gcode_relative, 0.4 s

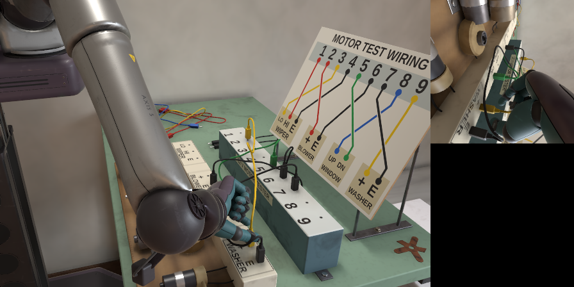R 371 -465 91, 77 2 -63, 3 100 6, 13, tips 16 26 124, 15 65 125, 7 43 74, -10 40 66, -22 40 59. Base. Camera 148 -930 489, 30 85 -43, 94 -33 0

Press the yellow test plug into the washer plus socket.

G91 G1 X-34.3 Y-1.4 Z61.0 A0.0 B0.1 C-0.5 S10.6
M100 (thumb) -1.0 3.8 0.2
M100 (little) 0.7 -1.0 1.4
